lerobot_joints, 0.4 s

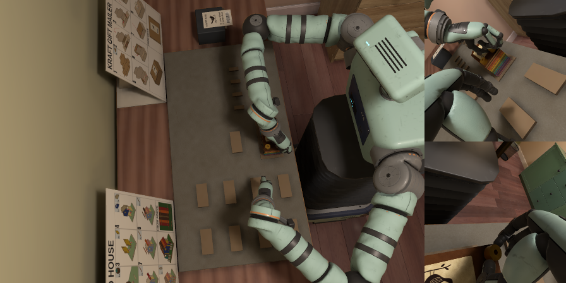R joints 91 39 -75 112 126 -74 -23, 348 26 72, 7 -8 -99, -63 77 -10, 11, tips 14 23 90, 15 56 92, 6 37 56. L joints 56 72 -36 113 -94 92 100, 424 202 114, 0 0 -100, 20 98 0, 71, tips 13 2 104, 18 -81 105, 3 -81 105. Torso joints 193. Base. Camera 561 431 1248, 1 -36 -93, -99 11 -5
{"right_j1.pos": 90.5, "right_j2.pos": 38.8, "right_j3.pos": -75.0, "right_j4.pos": 111.6, "right_j5.pos": 126.5, "right_j6.pos": -74.4, "right_j7.pos": -23.0, "right_grip.pos": 14, "right_thumb_x.pos": 13.6, "right_thumb_y.pos": 22.8, "right_thumb_z.pos": 90.3, "right_index_x.pos": 14.6, "right_index_y.pos": 56.2, "right_index_z.pos": 92.3, "right_middle_x.pos": 5.7, "right_middle_y.pos": 37.0, "right_middle_z.pos": 56.1, "left_j1.pos": 56.0, "left_j2.pos": 72.2, "left_j3.pos": -35.6, "left_j4.pos": 113.0, "left_j5.pos": -93.6, "left_j6.pos": 91.9, "left_j7.pos": 99.7, "left_grip.pos": 88, "left_thumb_x.pos": 12.8, "left_thumb_y.pos": 2.4, "left_thumb_z.pos": 104.1, "left_index_x.pos": 17.9, "left_index_y.pos": -80.7, "left_index_z.pos": 105.2, "left_middle_x.pos": 3.2, "left_middle_y.pos": -80.8, "left_middle_z.pos": 105.3, "t1.pos": 192.6, "forward.pos": 0.0, "left.pos": 0.0, "turn_left.pos": 0.0}

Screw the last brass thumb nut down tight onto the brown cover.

{"right_j1.pos": 91.6, "right_j2.pos": 32.5, "right_j3.pos": -74.3, "right_j4.pos": 103.4, "right_j5.pos": 140.7, "right_j6.pos": -90.7, "right_j7.pos": -43.6, "right_grip.pos": 14, "right_thumb_x.pos": 14.6, "right_thumb_y.pos": 22.8, "right_thumb_z.pos": 90.3, "right_index_x.pos": 14.7, "right_index_y.pos": 55.8, "right_index_z.pos": 91.3, "right_middle_x.pos": 4.7, "right_middle_y.pos": 37.1, "right_middle_z.pos": 62.0, "left_j1.pos": 56.0, "left_j2.pos": 72.1, "left_j3.pos": -35.6, "left_j4.pos": 113.0, "left_j5.pos": -93.6, "left_j6.pos": 91.9, "left_j7.pos": 99.8, "left_grip.pos": 88, "left_thumb_x.pos": 13.0, "left_thumb_y.pos": 2.8, "left_thumb_z.pos": 104.1, "left_index_x.pos": 17.8, "left_index_y.pos": -80.9, "left_index_z.pos": 105.1, "left_middle_x.pos": 3.3, "left_middle_y.pos": -81.3, "left_middle_z.pos": 105.3, "t1.pos": 192.6, "forward.pos": 0.1, "left.pos": 0.1, "turn_left.pos": 0.0}
